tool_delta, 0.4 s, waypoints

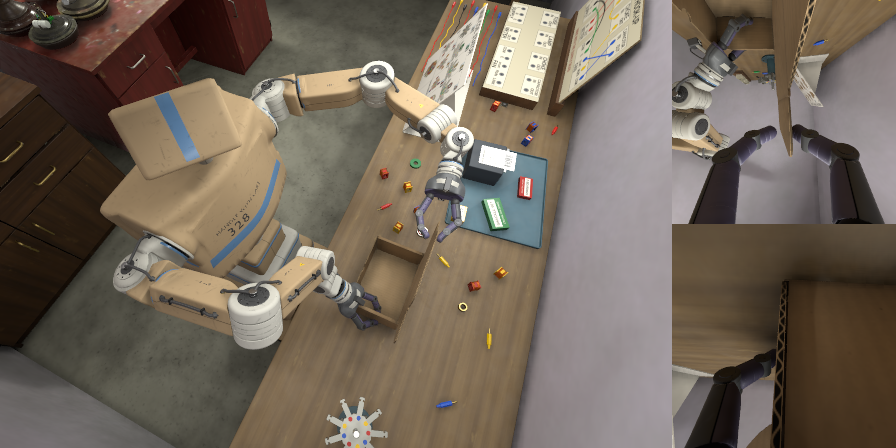R 86 962 169, 61 73 -29, 42 1 91, 3, tips 0 -10 145, 0 10 145. L 211 719 318, -29 26 -92, 95 -4 -31, 15, tips 0 16 146, 0 -16 146. Base. Camera 1785, -2 90 44, 100 3 0

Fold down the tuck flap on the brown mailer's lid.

R501499502501498500497t500514494i500480490 L502488499491499544487t500493500i500506500 B500500500
